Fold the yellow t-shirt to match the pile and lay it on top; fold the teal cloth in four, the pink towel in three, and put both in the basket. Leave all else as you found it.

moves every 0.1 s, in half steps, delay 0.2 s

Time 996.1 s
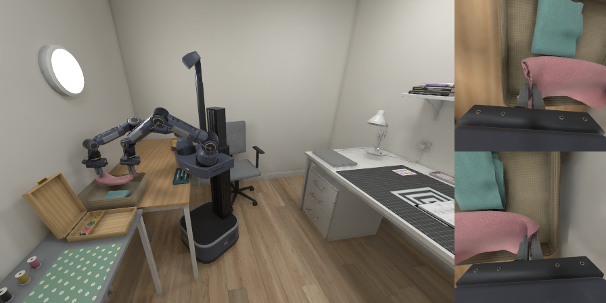C523 R282649511496600500401496488005e326574576 L332649517488599498402487488007e405549504

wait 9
R502506500e496516499 L502506501
R502516500 L502516501
R502530501 L504530501
R502538501 L504540501
R502548501 L504548501
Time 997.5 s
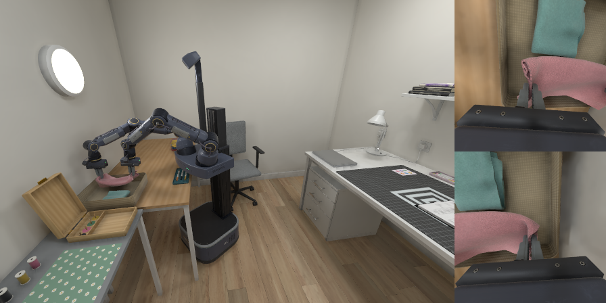C523 R281652511496600500401496488005e325576576 L332652518488599498402487488007e404550504

R500548502 L502548501
R500544502 L502544501500498500500
R502536501 L504536501
R502528500 L504530501
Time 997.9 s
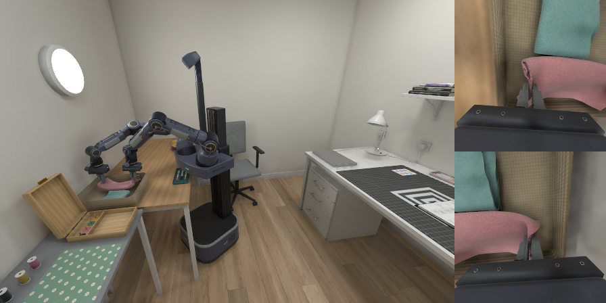C523 R281663512497600500401497488005e324582575 L332663518488599498402488487007e400556505

R502524500 L504524499
R502520500 L504520499
R502518500 L504518499
R500512500 L502512500
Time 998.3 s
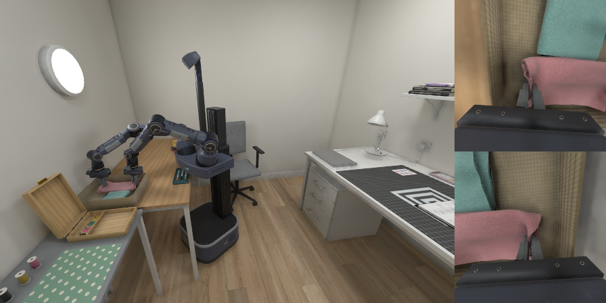C523 R281669512497600500401497488005e324586574 L333669518488599498402488487007e398560506

R500506502 L502508501
hold
L504500499
hold
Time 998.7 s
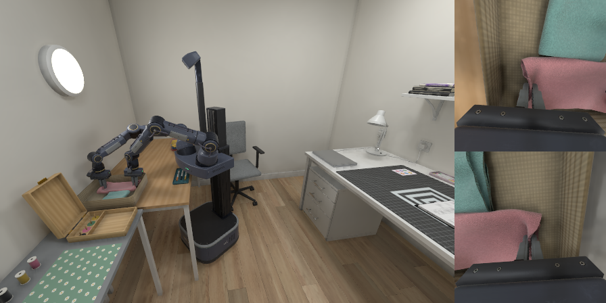C523 R281672512496600500401496488005e324587574 L333672518488599498402488487007e397561506

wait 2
R502498500500500500510 L504498501500500500507
R500496500500500500517 L506498501500500500514
R500496498 L506496501501500498500
R498496499500498500524 L506496501501500496517
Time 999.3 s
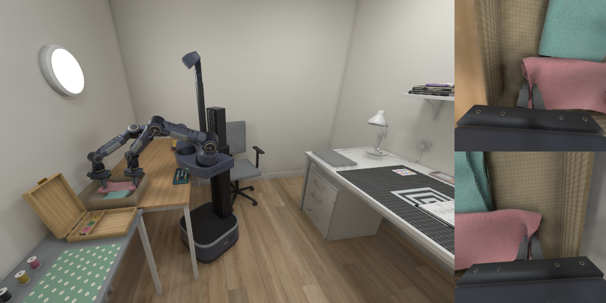C523 R281672512497600500401497488005e324587574 L333671518487599498402487488007e397561506

R500496498 L504496501501500496500
R498496500500500500507 L504496501501500496506e498510490
R498496500 L506496501501500496500
L506498499501500496500
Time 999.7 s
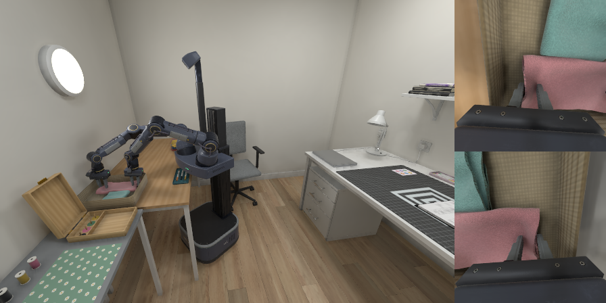C523 R280671511497600500401497487029e324588573 L333671518490599499401490488026e397561505

L504498501
R502496500
R502492500 L502492501
R502488500 L502486500
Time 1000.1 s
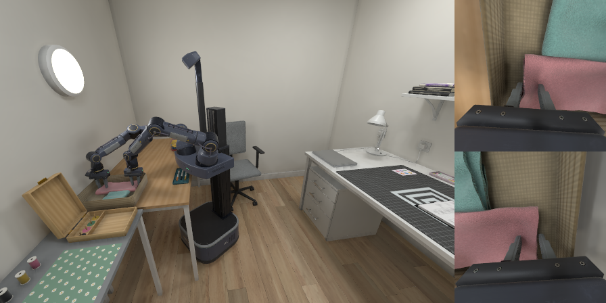C523 R279671511497600500401497487036e324588573 L334671518493600500401493488032e397562504

R502480501 L502480500
R504472501 L502474500
R504466501 L502468501
R504464499500500502503 L502464501500500500503
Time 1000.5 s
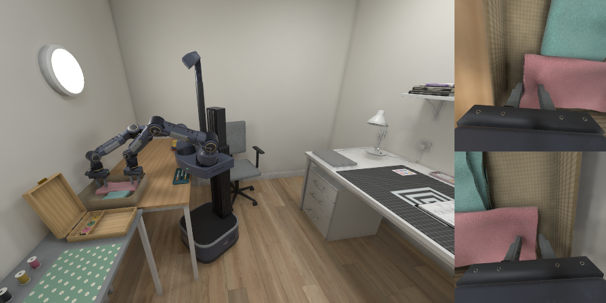C523 R279669511497600500401497487036e324587573 L334669518493600500401493488032e398561504

R504458501 L502458500
R505448503500500500504e502480508 L504450499500500500506
R507440504e503476512 L504440499
R510434506e505468511 L504434499500500500503
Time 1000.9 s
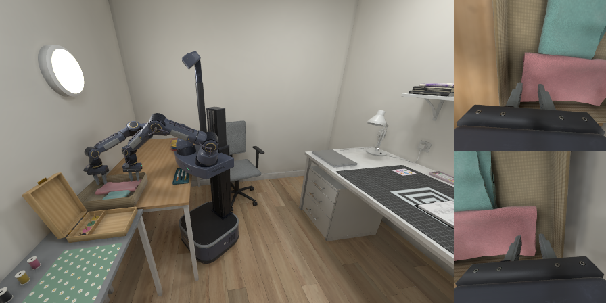C523 R280661511496600500401496487039e325581574 L334661518493600500401493488035e400556504

R510432506e506466509 L502434500
R512438506500500500504 L502438501500500500503
R509452504 L502452501
R507466504 L504466499
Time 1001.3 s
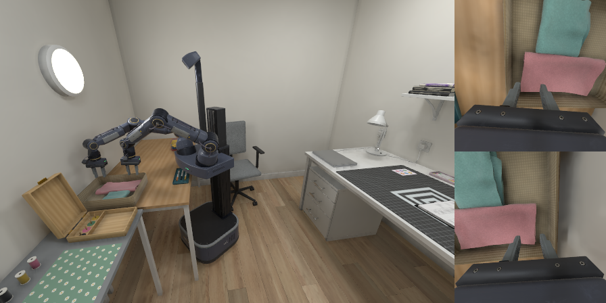C523 R281646513496600500401496487044e326572578 L334646518493600500401493488044e406548504

R504482501 L504484499
hold
hold
R504498501
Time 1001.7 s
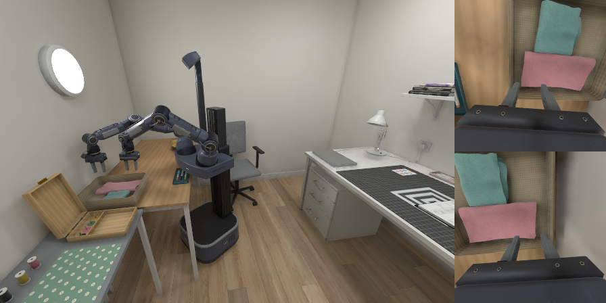C523 R282640513496600499401496487044e326570579 L334640518493600500401493488044e407546504

R504498501
R504498501500502500504 L504498499500500500504
R508498506498506500500 L508496498498506500500
R513496511497512503509 L511496495496512501508
